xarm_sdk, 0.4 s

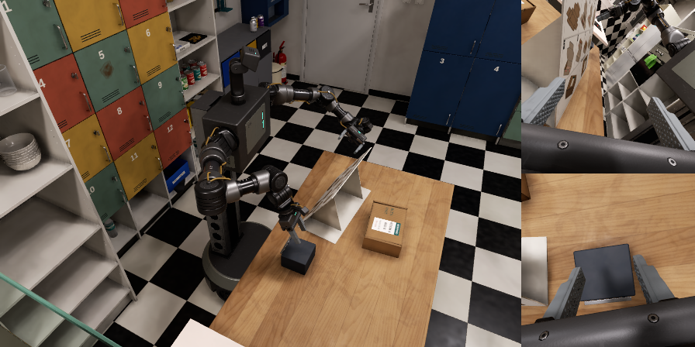R 497 -399 201, 42 0 -91, 0 -100 0, 60. L 520 302 174, -19 -98 -2, -85 16 50, 100. Base. Camera 773 -1308 1305, -33 69 -64, 91 41 -3
right.set_servo_cartesian([496.7, -398.8, 201.1, 179.8, -25.1, 0.3])
right.set_gripper_position(460)
left.set_servo_cartesian([519.6, 301.8, 173.9, 92.7, -59.8, -13.5])
left.set_gripper_position(775)
base.move(0.0, 0.0, 0.0)

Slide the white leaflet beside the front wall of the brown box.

right.set_servo_cartesian([497.1, -399.2, 200.8, 179.8, -25.1, 0.3])
left.set_servo_cartesian([480.2, 313.4, 199.1, 92.6, -59.8, -13.6])
left.set_gripper_position(776)
